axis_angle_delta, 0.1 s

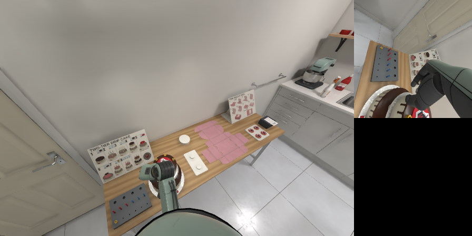R 391 228 1052, 29 -9 -95, -3 99 -10, 14, tips 20 33 149, 20 80 150, 8 52 89, -13 49 80. Base. Head 13 42. Camera 110 19 1816, 72 16 -67, 22 -97 0

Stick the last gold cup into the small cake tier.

position: -2.8 2.8 -1.7; rotation: -0.33 0.21 -0.92 5.4; gripper: 1.4; thumb: 0.0 0.0 0.0; index: 0.0 0.0 0.0; middle: 0.0 0.0 0.0; ring: 0.0 0.0 0.0
base: 0.0 0.0 0.0
head: -0.1 0.0
